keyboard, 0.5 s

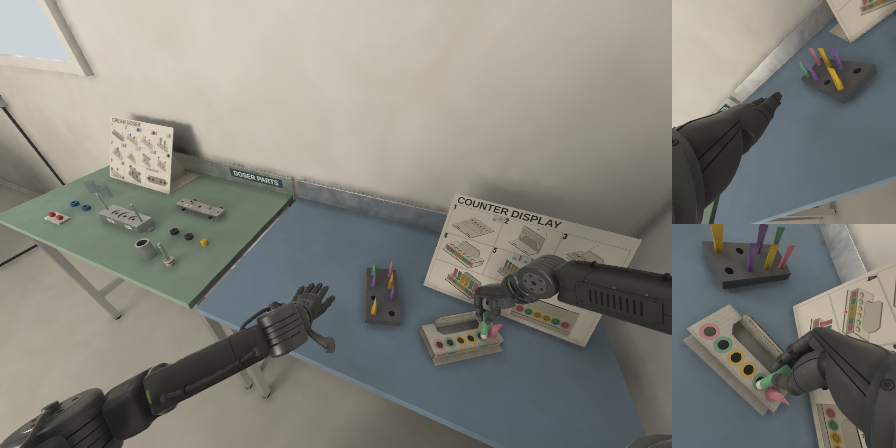R 369 597 343, 6 95 -32, -31 32 89, 1, tips 13 31 104, 20 44 105, 5 46 105, -9 36 47, -18 35 43. L -52 578 323, 2 100 9, -22 9 -97, 25, tips 46 -87 62, 23 -121 81, 4 -129 86, -15 -122 82, -33 -103 71. Base. Camera 691, 0 65 76, 100 0 0

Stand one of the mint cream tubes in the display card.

R> a2 f6 w7 x1 L> x1
